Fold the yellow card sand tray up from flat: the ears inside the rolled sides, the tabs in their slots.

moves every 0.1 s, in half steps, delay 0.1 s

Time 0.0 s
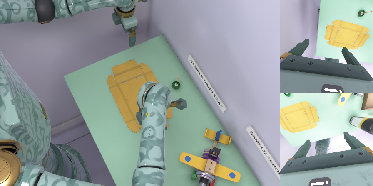C565 R519771346500600500541500409110e506713275 L498789447500600500541500409110e427749442

hold
R498500501
R495500504501500502500
R490500510504502505500 L499498498
R484500515508504507500e500500500
R478500523510506510500e501494502
R471498531513506513500e502494506 L498500501
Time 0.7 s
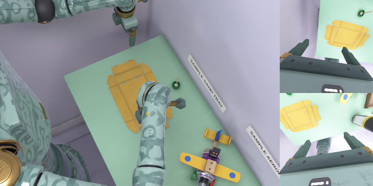C565 R517771348496600504539505408110e506713276 L498789447499600500541500409110e427749442

R465496539515508516500e502496509
R457494545516512520500e502498509
R451490550519516523500e502496509
R447486556520518528500e502496509
R442480562522522534500e502498512
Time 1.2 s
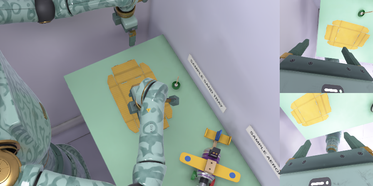C565 R506770360481596521526525407110e507712279 L498789447499600500541500409110e427749442

R439474568523528538500e502498512
R437464572522532544500e502498512
R437454574522536549500e503494516
R441446579520542553500e503494516
R449438580517548559500e502494519
